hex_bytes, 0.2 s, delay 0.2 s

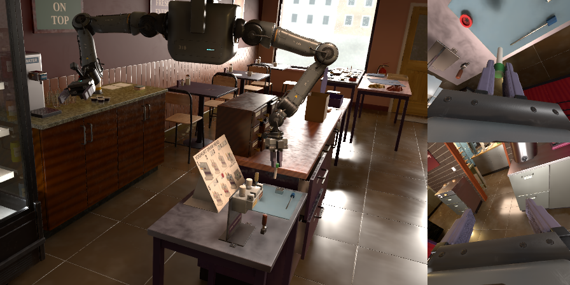R -541 357 1529, -6 24 -97, -97 22 12, 94. L 332 652 1678, 8 97 -25, 95 1 32, 19. Base. Camera 860, 2 32 95, 100 -6 0

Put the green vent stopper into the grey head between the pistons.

8008008008008008000006046786DF8627FC970FEA800800800
